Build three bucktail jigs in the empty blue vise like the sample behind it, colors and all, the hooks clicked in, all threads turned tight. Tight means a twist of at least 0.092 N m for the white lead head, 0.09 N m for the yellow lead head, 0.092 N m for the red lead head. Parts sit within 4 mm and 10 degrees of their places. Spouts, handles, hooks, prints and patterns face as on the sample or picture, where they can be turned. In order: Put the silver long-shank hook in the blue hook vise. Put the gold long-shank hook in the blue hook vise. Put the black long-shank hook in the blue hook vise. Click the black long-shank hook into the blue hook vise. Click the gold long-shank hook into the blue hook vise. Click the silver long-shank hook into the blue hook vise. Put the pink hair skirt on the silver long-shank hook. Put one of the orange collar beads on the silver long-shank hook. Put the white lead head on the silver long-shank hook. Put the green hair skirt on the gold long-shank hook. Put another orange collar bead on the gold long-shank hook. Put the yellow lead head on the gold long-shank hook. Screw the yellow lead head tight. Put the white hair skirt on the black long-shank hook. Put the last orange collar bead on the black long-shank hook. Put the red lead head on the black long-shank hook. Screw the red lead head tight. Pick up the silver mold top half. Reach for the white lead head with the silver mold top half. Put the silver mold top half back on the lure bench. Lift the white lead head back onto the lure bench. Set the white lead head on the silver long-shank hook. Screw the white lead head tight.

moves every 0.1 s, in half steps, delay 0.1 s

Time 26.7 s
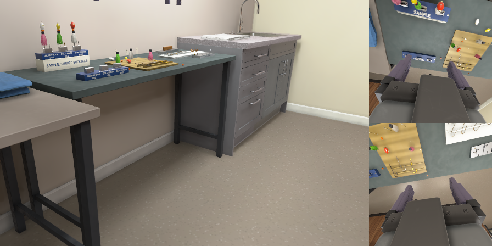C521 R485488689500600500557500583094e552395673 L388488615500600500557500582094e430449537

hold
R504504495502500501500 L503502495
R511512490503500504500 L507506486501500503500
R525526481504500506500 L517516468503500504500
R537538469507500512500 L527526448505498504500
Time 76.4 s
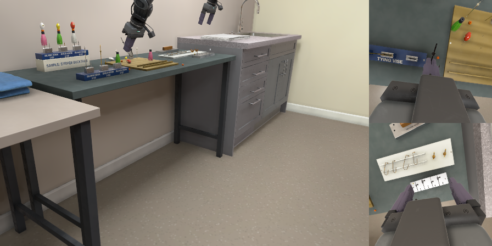C521 R535515776473594521561500579094e599387770 L431542607456585529558502581001e431427546

L474488468522500531500
L475490466522498531500
L474492468524498532500
L476500470522500530500e556540504
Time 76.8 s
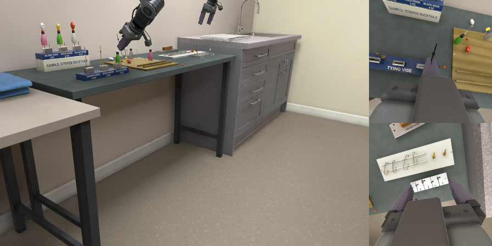C521 R535515776473594521561500579094e599387770 L425539600438566542557502582001e438432545

L479506473521500527500e564542506
L488512481516500520500e557540513
L495516493510500512500e544534516
L496518499505498507500e532524513
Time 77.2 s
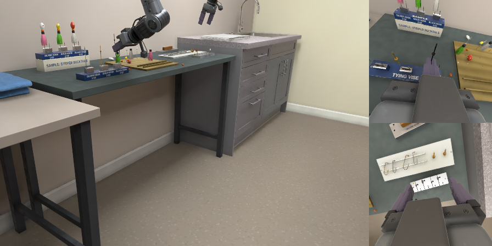C521 R536516776473594521561500579094e599387770 L421541594427545551557500582001e450441547

L500518500e523516509
L500512500e511506505
hold
hold
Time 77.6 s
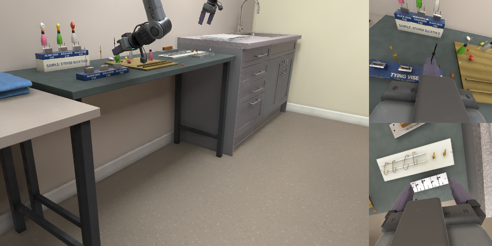C521 R535515776473594521561500579094e599387770 L421544594425542551557500582001e455445549

hold
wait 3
L500506500
L498514500498500500500
L500516502e518508504
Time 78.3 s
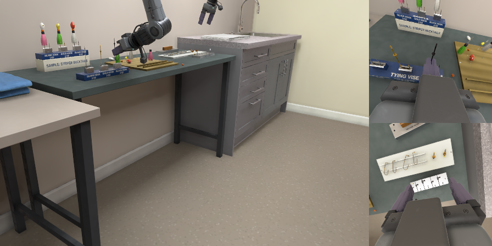C521 R535515776473594521561500579094e599387770 L421544594425542551557500582001e455445549

L500516500e522508503
L500514498e518508504
L500510500e511508505
L500506500e508504502
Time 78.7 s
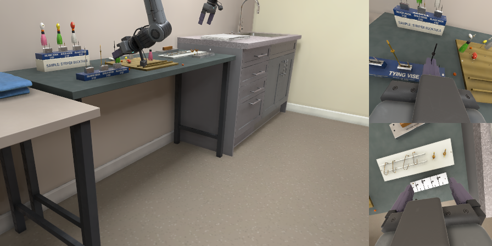C521 R535515776473594521561500579094e599387770 L421548594425543551557501582001e459447550

L500502500
hold
hold
L500508500
